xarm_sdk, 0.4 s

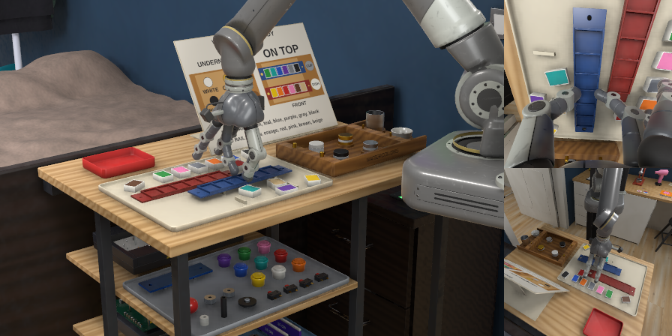R 583 60 43, 0 0 -100, 96 -26 0, 23, tips 0 -25 176, 30 120 161, 0 22 178, -30 118 163. Camera -444 1458 639, 55 -77 -33, -82 -58 -1
arm.set_servo_cartesian([582.8, 60.1, 43.0, -179.9, 0.0, 74.6])
arm.set_gripper_position(129)
arm.move_thumb(0.0, -24.6, 175.6)
arm.move_index(30.3, 119.7, 161.1)
arm.move_middle(0.0, 21.8, 177.8)
arm.move_ring(-30.3, 118.2, 162.7)

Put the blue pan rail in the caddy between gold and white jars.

arm.set_servo_cartesian([580.6, 41.6, 83.0, -180.0, 0.0, 64.0])
arm.set_gripper_position(44)
arm.move_thumb(0.0, -23.0, 175.5)
arm.move_index(30.3, 111.5, 166.7)
arm.move_middle(0.0, 17.9, 176.3)
arm.move_ring(-30.3, 118.1, 162.9)
